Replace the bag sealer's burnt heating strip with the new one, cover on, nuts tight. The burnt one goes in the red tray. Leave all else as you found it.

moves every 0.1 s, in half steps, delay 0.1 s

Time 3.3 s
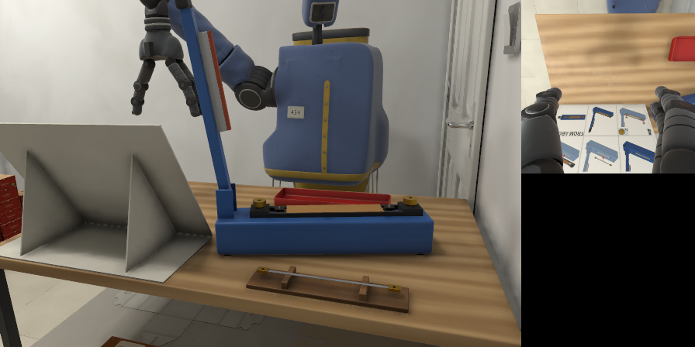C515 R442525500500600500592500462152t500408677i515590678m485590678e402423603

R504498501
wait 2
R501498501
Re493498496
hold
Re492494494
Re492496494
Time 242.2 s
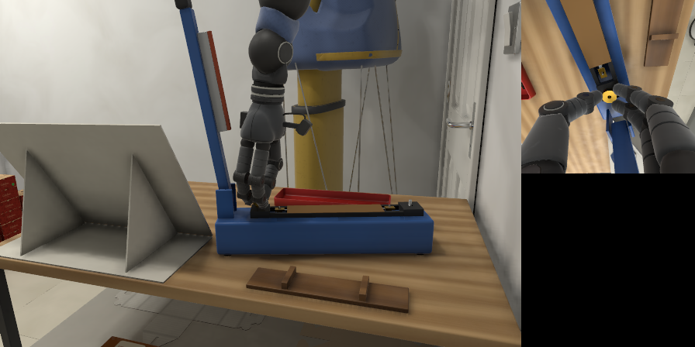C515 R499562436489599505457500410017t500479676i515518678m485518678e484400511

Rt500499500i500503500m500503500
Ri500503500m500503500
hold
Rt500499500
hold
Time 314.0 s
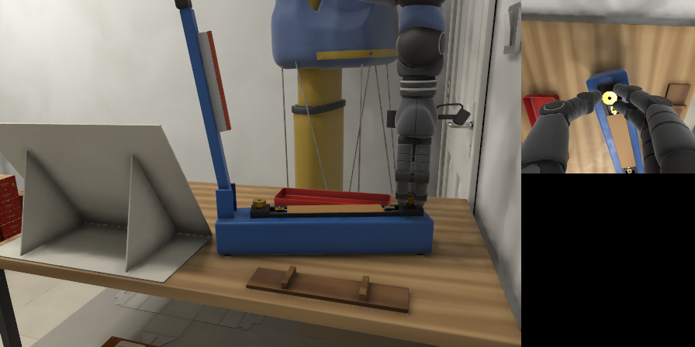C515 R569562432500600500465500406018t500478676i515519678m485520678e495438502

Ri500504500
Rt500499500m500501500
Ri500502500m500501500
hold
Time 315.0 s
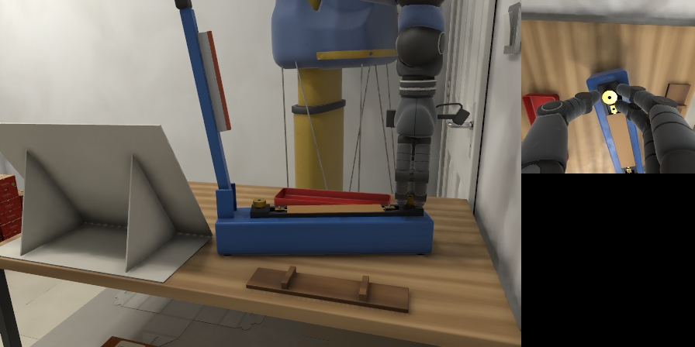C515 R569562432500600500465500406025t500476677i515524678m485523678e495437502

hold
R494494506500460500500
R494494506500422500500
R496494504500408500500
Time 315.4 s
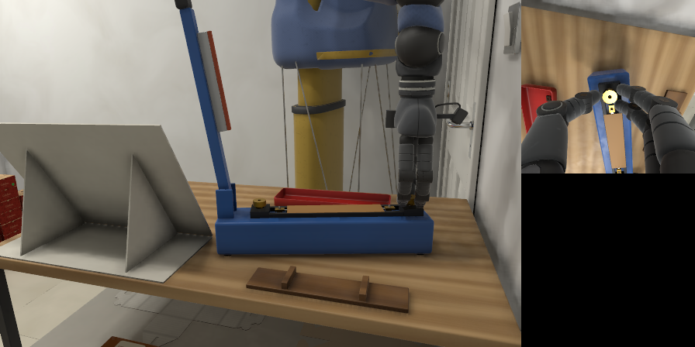C515 R569562432500600501485501401025t500476677i515524678m485523678e495436501

R496496504500406500500
R494494503499404499500
R494494503499404499500
R497494503500406500500
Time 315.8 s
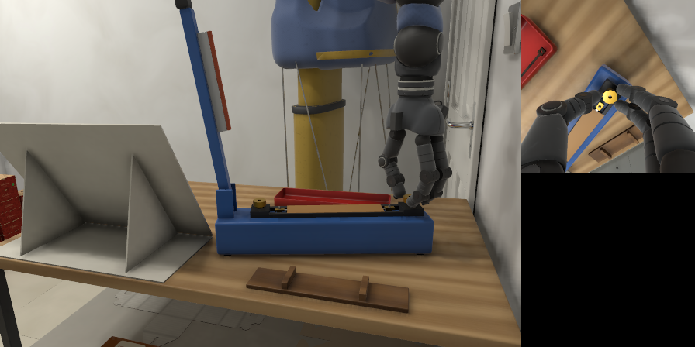C515 R568562432500600500554500416025t500475677i515524678m485523678e496431500

R497494503500406500500
R496496501500406500500
R497496503500406500500
R499496504500406500500
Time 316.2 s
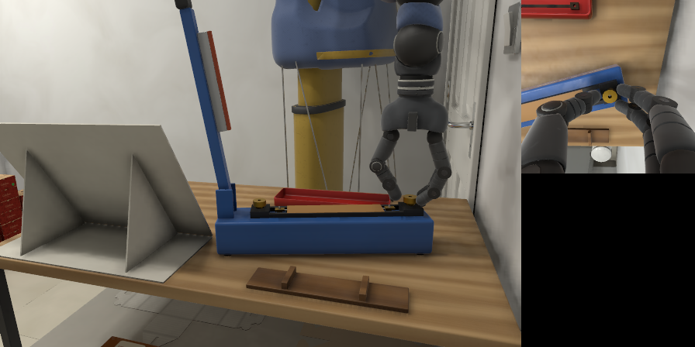C515 R568562431500600501596500472025t500475677i515524678m485523678e496430500

R497494503497406500500
R497496503499406501500
R499494501500406500500
R499496501500406500500
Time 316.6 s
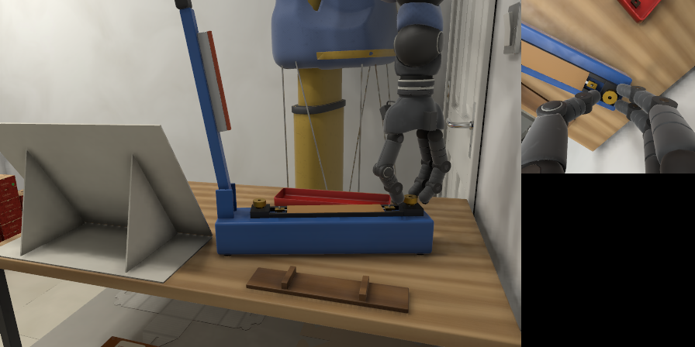C515 R568562431500600500591500541025t500475677i515524678m485523678e497429500

R499496501500406500500
R501496504500406500500
R501494504500406500500
R500496503500404500500
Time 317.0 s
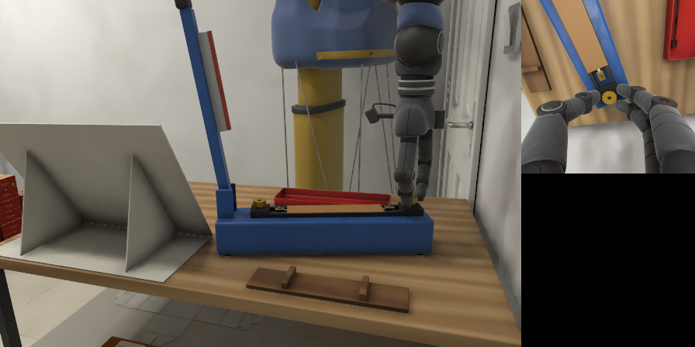C515 R568561431500600500542500591025t500475677i515524678m485523678e497430500

R500496503500404500500
R501496504499406499500
R501496504499406499500
R500496506500406500500
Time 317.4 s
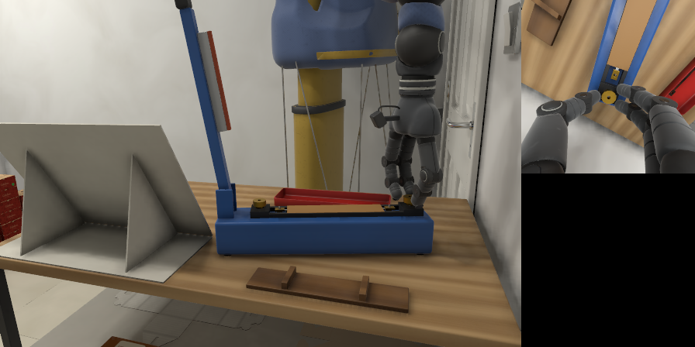C515 R569562431500600500471500596025t500475677i515524678m485523678e497430500

R500494506499406501500
R501496504499406501500
R500496506500406500500
R499496504500406500500
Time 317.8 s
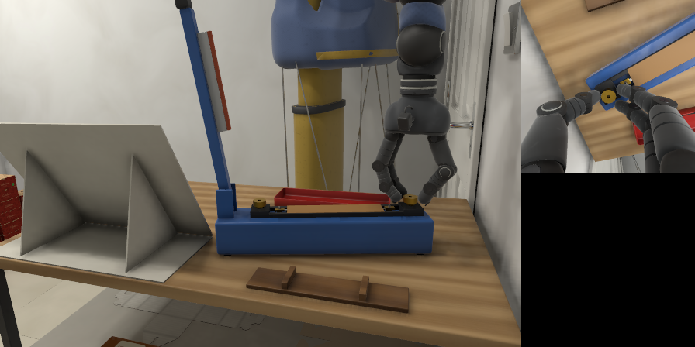C515 R569562431500600500415500553025t500475677i515524678m485523678e497430500

R499494504500406500500t500501500i500498500m500499500
R500496506500410500500t500505500i500494500m500495500
R499496504500416500500
R499496504500438500500t500505500i500494500m500495500
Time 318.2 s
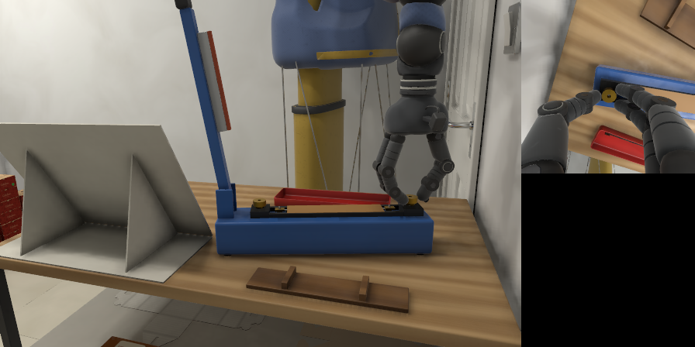C515 R569561432500600500400500495023t500477677i515522678m485522678e497430500

R499496504500464500500t500499500i500499500m500495500
R499496504500488500500i500499499m500495500
R499496504500506500500m500498500
R500496503500532500500t500507498i500494498m500497498
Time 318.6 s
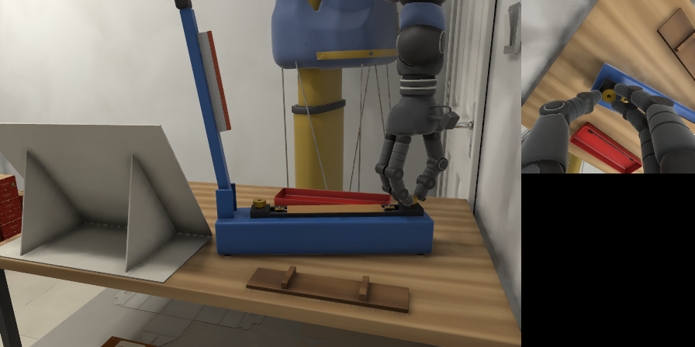C515 R569561432500600500406500465018t500477677i515519679m485516679e497430500

R500496503499562499500t500512496i500491497m500494497
R499496501499582499500t500512496i500491497m500493497
R499494501500590500500t500512496i500490497m500492497
R497494500500592500500t500513495i500489496m500492497
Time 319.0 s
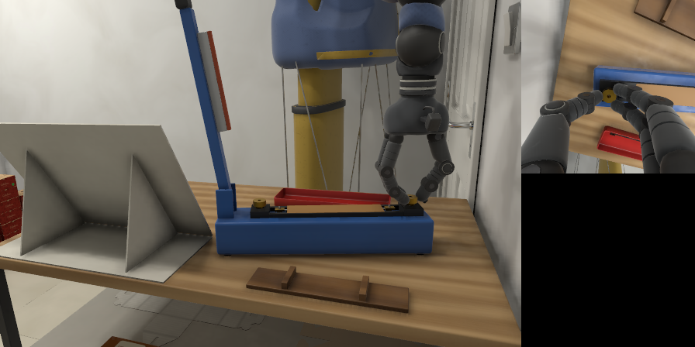C515 R569562431500600500401500513014t500480677i515518678m485515678e497429500

R497496500500594500500e500528503
R496494501499594501500
R496494501499594501500
R496496501500594500500
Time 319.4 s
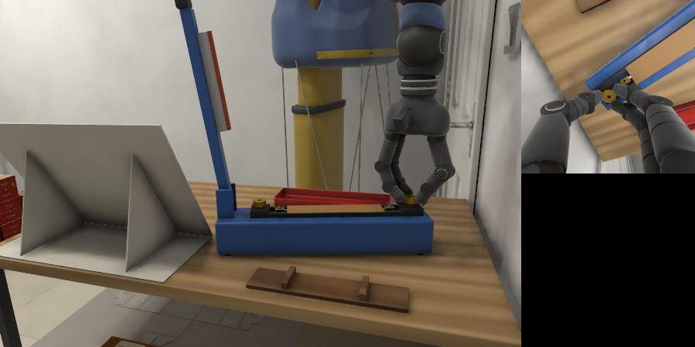C515 R569562431500600500433500574013t500480676i515517678m485515678e497431500

R494494503500594500500
R494494503499596501500
R494494503499596501500
R493494504500594500500
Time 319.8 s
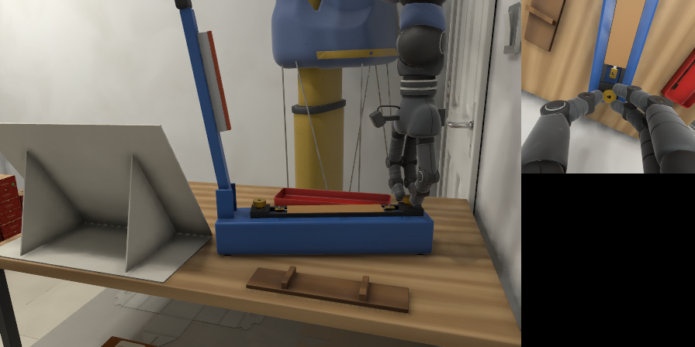C515 R569562431500600500499500600013t500480676i515517678m485515678e497431500

R493494504500594500500
R493494504500594500500
R493494507499594501500
R493494507499594501500
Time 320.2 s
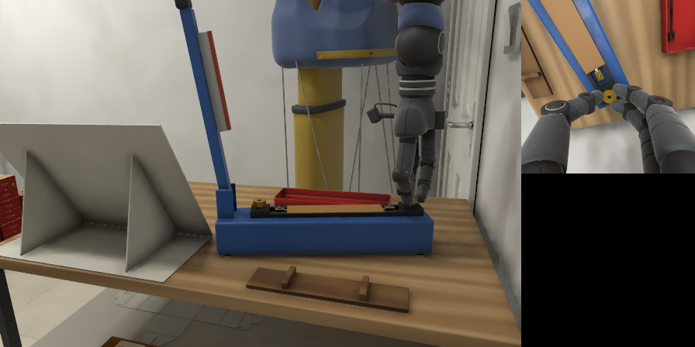C515 R569562431501600500564499576013t500481676i515517678m485516678e497431500

R494494508500594500500
R494494508500594500500
R494494508500594500500
R497494508500594500500
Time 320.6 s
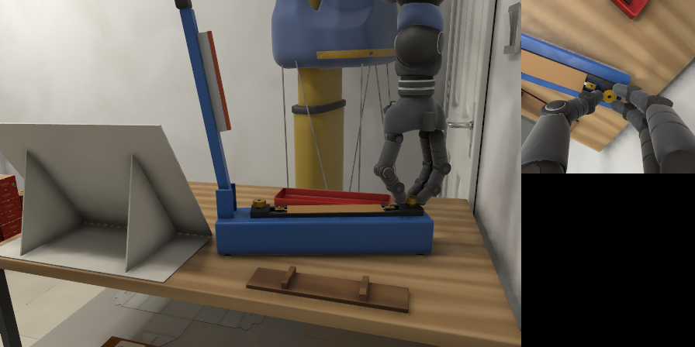C515 R568562431500600500599500515013t500481676i515517678m485516678e496430500

R497494508500594500500
R497494508500594500500
R497494508500594500500
R497494508500594500500
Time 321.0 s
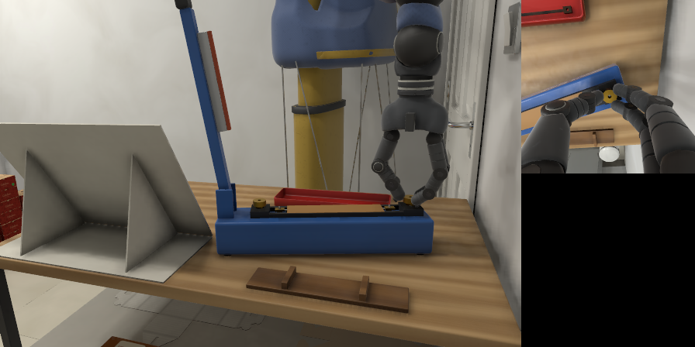C515 R568562431500600500585500447013t500481676i515517678m485516678e496430500

R499494507500594500500
R499494507500594500500
R499494507500594500500
R499494507500592500500e494540506
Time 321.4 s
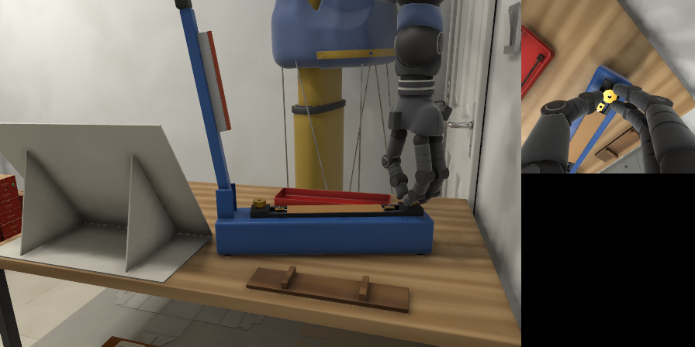C515 R568562432500600500530500404013t500481676i515517678m485516678e496431500

R500494506500586500500
R500494506500574500500t500508497i500493498m500494498
R497494506499548501500t500502500i500498500m500499500
R497494506497522500500t500499500i500501500m500501500
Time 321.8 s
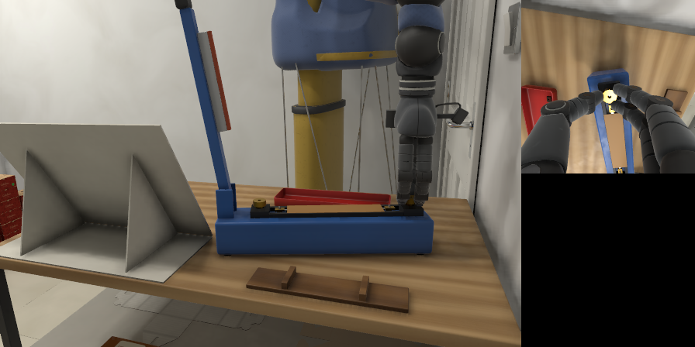C515 R569562432500600501471501404013t500481676i515517678m485516678e495436501

R497494506499508499500t500498500i500502500m500503500
Rt500497500i500504500m500504500
R497494506500500500500t500496500i500504500m500504500
hold
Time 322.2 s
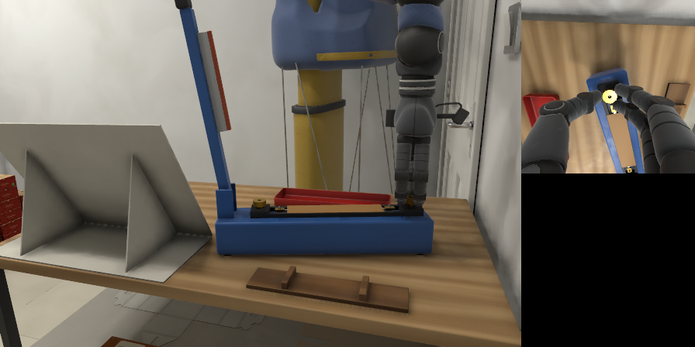C515 R569562432500600500465500406018t500478677i515520678m485519678e495435501

Rt500499500m500503500
hold
Rt500500499
Rt500499500
R496496504
hold
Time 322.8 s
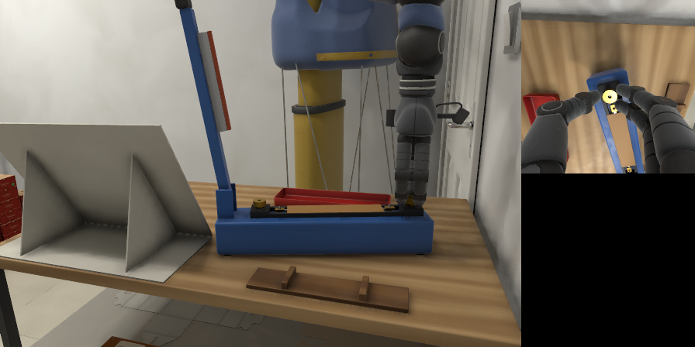C515 R569561432500600500465500406025t500476676i515523678m485523678e495435501

hold
R496494504500460500500
R494494506500422500500
R496494504500408500500
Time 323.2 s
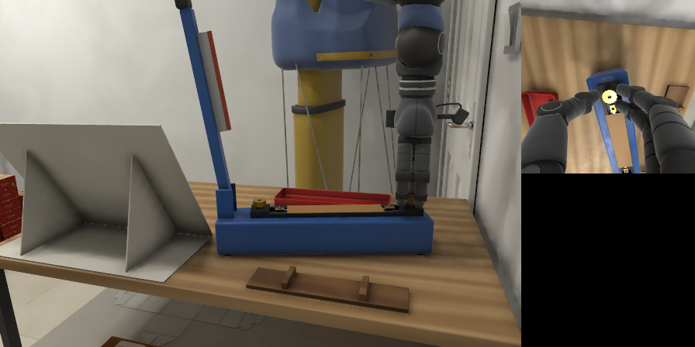C515 R569562432500600500476500403025t500475677i515523678m485523678e495435501

R496494504500406500500
R496496504500406500500
R494494503500406500500
R496496504500406500500
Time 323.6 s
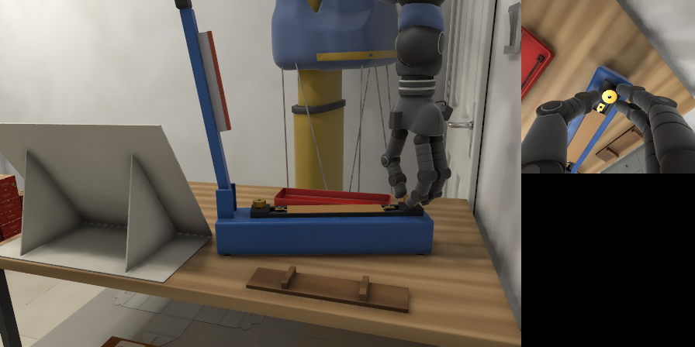C515 R569562432500600500545500411025t500475677i515523678m485523678e496432500

R497494503499406499500
R496496504500406500500
R496494501500406500500
R497496503500406500500
